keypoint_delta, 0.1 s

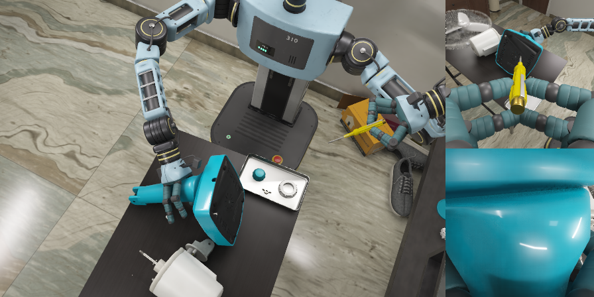R -39 1076 391, 35 54 -76, -49 -59 -64, 80, tips 19 -49 129, 19 48 128, -19 59 134, -19 -47 128. L 365 807 482, -86 48 -20, -26 -5 97, 6, tips 19 10 107, 19 -12 107, -19 -5 108, -19 5 108. Camera 1157, 4 88 47, 100 -5 0

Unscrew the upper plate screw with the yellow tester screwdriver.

R500501500504502504498495496t500497503i500502503m500528485r500491503 L500500500501500494499499505t500487489i498519483m500520480r500480480
